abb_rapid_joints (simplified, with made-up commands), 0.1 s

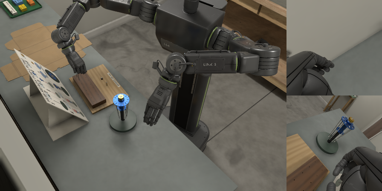R joints 114 76 -123 95 129 -66 -74, 455 -351 178, 0 -2 -100, 16 99 -2, 6, tips 14 26 91, 15 53 92, 5 37 62, -9 34 55, -18 33 50. L joints 130 43 -116 107 85 -67 64, 546 158 347, 0 0 -100, -100 0 0, 81, tips 13 10 103, 18 -89 104, 3 -90 105, -11 -90 102, -24 -88 86. Torso joints 784. Base. Camera 1061 493 1155, -52 -39 -76, -60 80 0
T_ROB_R: MoveAbsJ [113.5,75.7,-123.0,95.4,129.3,-65.8,-74.0], v10, fine, tool0;
T_ROB_R: g_MoveTo 6.1;
T_ROB_R: Set_thumb [14.2,26.0,91.0];
T_ROB_R: Set_index [15.0,52.6,92.1];
T_ROB_R: Set_middle [5.2,36.7,61.9];
T_ROB_R: Set_ring [-8.7,34.2,55.2];
T_ROB_R: Set_little [-18.3,33.2,49.8];
T_ROB_L: MoveAbsJ [130.4,42.9,-115.6,106.9,85.5,-67.0,64.4], v10, fine, tool0;
T_ROB_L: g_MoveTo 80.6;
T_ROB_L: Set_thumb [12.6,10.3,103.3];
T_ROB_L: Set_index [17.7,-89.0,104.3];
T_ROB_L: Set_middle [3.3,-89.5,105.2];
T_ROB_L: Set_ring [-10.5,-90.1,102.1];
T_ROB_L: Set_little [-23.7,-87.9,85.7];
Set_torso [784.1];
Set_base [0.0,0.0,0.0];

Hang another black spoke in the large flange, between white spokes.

T_ROB_R: MoveAbsJ [114.1,84.7,-122.3,97.3,124.5,-63.6,-66.8], v400, fine, tool0;
T_ROB_R: g_MoveTo 6.4;
T_ROB_R: Set_thumb [14.3,26.3,91.0];
T_ROB_R: Set_index [15.0,52.5,92.2];
T_ROB_R: Set_middle [5.2,36.9,61.8];
T_ROB_R: Set_ring [-8.8,34.3,54.6];
T_ROB_R: Set_little [-18.1,32.7,49.9];
T_ROB_L: MoveAbsJ [130.4,42.9,-115.6,106.8,85.5,-67.1,64.3], v10, fine, tool0;
